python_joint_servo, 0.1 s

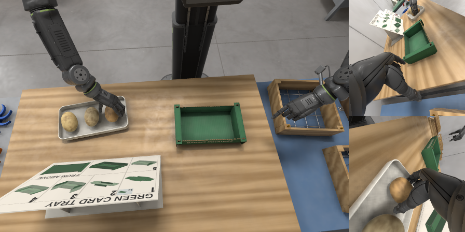R joints 69 90 -116 101 133 -25 -124, 350 -428 40, 35 -18 -92, 10 98 -15, 74, tips 12 -4 105, 17 83 105, 4 82 105, -10 83 102, -23 80 90. L joints 69 64 -89 99 107 -48 -52, 478 230 142, 0 0 -100, -27 96 0, 61, tips 12 11 103, 13 -89 104, 5 -37 62, -8 -34 55, -18 -33 50. Torso joints 799. Base. Camera 685 -216 745, -37 6 -93, 12 99 2
right.servo_j([1.201, 1.570, -2.027, 1.757, 2.319, -0.429, -2.161])
right.gripper.move(0.074)
right.move_thumb(0.012, -0.004, 0.105)
right.move_index(0.017, 0.083, 0.105)
right.move_middle(0.004, 0.082, 0.105)
right.move_ring(-0.010, 0.083, 0.102)
right.move_little(-0.023, 0.080, 0.090)
left.servo_j([1.212, 1.112, -1.547, 1.733, 1.872, -0.831, -0.911])
left.gripper.move(0.061)
left.move_thumb(0.012, 0.011, 0.103)
left.move_index(0.013, -0.089, 0.104)
left.move_middle(0.005, -0.037, 0.062)
left.move_ring(-0.008, -0.034, 0.055)
left.move_little(-0.018, -0.033, 0.050)
torso.move(0.799)
base.move(0.000, 0.000, 0.000)

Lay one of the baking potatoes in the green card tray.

right.servo_j([1.202, 1.569, -2.026, 1.758, 2.316, -0.429, -2.157])
right.gripper.move(0.059)
right.move_thumb(0.012, 0.005, 0.105)
right.move_index(0.017, 0.074, 0.105)
right.move_middle(0.004, 0.072, 0.105)
right.move_ring(-0.010, 0.074, 0.102)
right.move_little(-0.023, 0.069, 0.092)
left.move_thumb(0.013, 0.010, 0.103)
left.move_index(0.013, -0.089, 0.103)
left.move_little(-0.018, -0.033, 0.051)
